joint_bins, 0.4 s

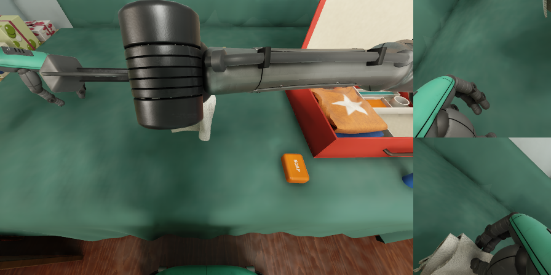R joints 118 21 -83 122 39 -103 93, 551 40 213, 29 0 -96, 96 -2 29, 5, tips 17 39 123, 24 59 126, 8 58 125, -10 43 56, -22 42 51. L joints 85 75 -49 93 102 -67 -35, 618 359 147, 0 0 -100, -69 73 0, 34, tips 15 -23 125, 24 -71 125, 7 -72 126, -10 -40 66, -22 -39 59. Torso joints 22. Base. Head 0 27. Camera 294 0 437, 56 0 -83, 0 -100 0

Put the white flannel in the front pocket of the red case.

130 149 132 142 125 135 120 0 128 129 128 128 127 128 128 128 128 128 128 128 128 128 128 128 128 128 128 128 128 128 89 128 128 128 128 128 128 128 128 128 128 128 128 128 128 128 129 128 128 128 128 128
